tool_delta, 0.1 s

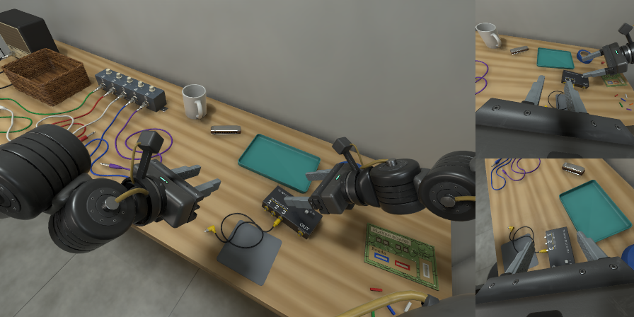R 170 485 347, -54 71 46, 65 0 76, 83. L -43 387 293, 54 50 67, 78 0 -63, 40. Camera 605, 4 75 66, 100 -5 0

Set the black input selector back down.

done
